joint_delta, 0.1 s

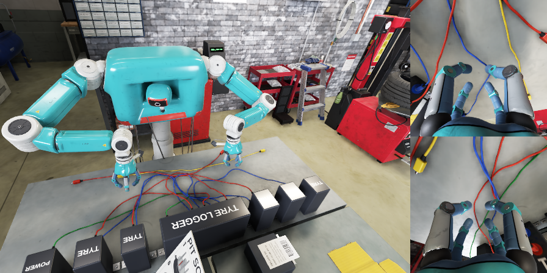R joints 56 51 -76 124 60 -88 87, 343 -205 914, 9 -9 -99, 100 -4 9, 37, tips 0 -25 123, 25 0 123, 0 25 123, -25 0 123. L joints 32 53 -47 124 54 -100 82, 348 276 913, 5 9 -99, -95 -31 -8, 36, tips 0 25 123, 25 0 123, 0 -25 123, -25 0 123. Torso joints 543. Base. Camera 960 -128 1591, -74 30 -60, 34 94 6

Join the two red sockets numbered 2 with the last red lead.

R458568503560486508561499t500500500i500500500m500500500r500500500 L456499514542483480612499t500500500i501500500m500500500r500500500 B500500500
